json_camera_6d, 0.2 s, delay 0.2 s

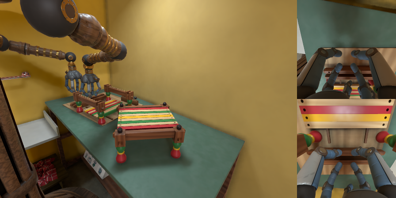R -482 -40 1219, -4 93 36, -98 2 -17, 48, tips 0 -34 179, 34 0 179, 0 34 179, -34 0 179. L -636 -74 1268, -1 94 35, -17 -35 92, 47, tips 0 34 179, 34 0 179, 0 -33 179, -34 0 179. Base. Camera 517, 3 -93 -37
{"right": {"position": [-0.482, -0.040, 1.219], "rotation": [0.168, 0.363, -0.917, -0.985, 0.021, -0.172], "gripper": 0.048, "thumb": [0.000, -0.034, 0.179], "index": [0.034, 0.000, 0.179], "middle": [0.000, 0.034, 0.179], "ring": [-0.034, 0.000, 0.179]}, "left": {"position": [-0.636, -0.074, 1.268], "rotation": [-0.986, 0.045, -0.161, -0.167, -0.346, 0.923], "gripper": 0.047, "thumb": [0.000, 0.034, 0.179], "index": [0.034, 0.000, 0.179], "middle": [0.000, -0.033, 0.179], "ring": [-0.034, 0.000, 0.179]}, "base": [0.000, 0.000, 0.000]}

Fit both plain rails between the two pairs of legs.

{"right": {"position": [-0.484, -0.022, 1.226], "rotation": [0.159, 0.368, -0.916, -0.987, 0.023, -0.162], "gripper": 0.048, "thumb": [0.000, -0.034, 0.180], "index": [0.034, 0.000, 0.179], "middle": [0.000, 0.034, 0.179], "ring": [-0.034, 0.001, 0.179]}, "left": {"position": [-0.636, -0.074, 1.268], "rotation": [-0.986, 0.045, -0.161, -0.166, -0.346, 0.923], "gripper": 0.048, "thumb": [0.000, 0.034, 0.179], "index": [0.034, 0.000, 0.179], "middle": [0.000, -0.033, 0.179], "ring": [-0.033, 0.000, 0.179]}, "base": [0.000, 0.000, 0.000]}
